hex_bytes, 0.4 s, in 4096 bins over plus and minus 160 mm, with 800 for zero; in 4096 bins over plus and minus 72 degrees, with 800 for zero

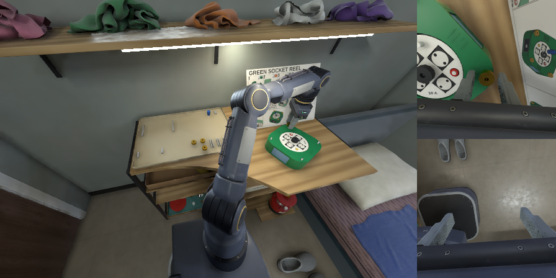R 419 467 -350, 0 100 0, 20 0 -98, 110. L 400 449 522, 1 100 0, 17 0 99, 38. Base. Head 78 47. Camera 1309, 0 73 68, 100 0 0

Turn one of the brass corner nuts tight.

80080080080080080000080180B8028028027F7FFF800800800800800
